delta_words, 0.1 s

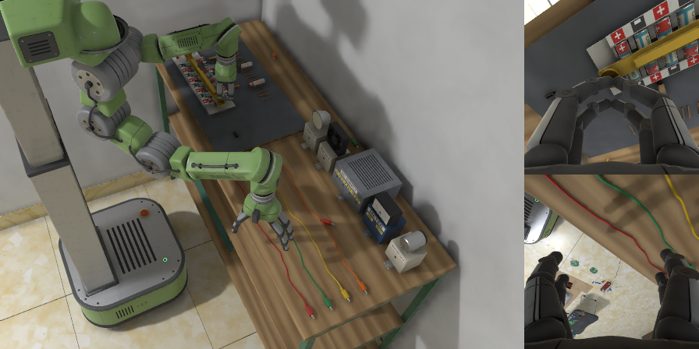R 70 1114 681, 6 99 -10, 92 -9 -38, 126, tips 18 -74 147, 18 74 147, -18 74 147, -18 -74 147. L -53 1132 1233, 0 100 0, 1 0 100, 0, tips 19 8 144, 18 -5 144, -18 -7 145, -18 7 145. Base. Camera 1206, 5 78 62, 100 -6 0

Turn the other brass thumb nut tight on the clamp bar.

R right 1 tipaway 0 L left 4 down 8 near 11 cw 32 open 7t500504503i500493503m500495502r500504502 B500500500
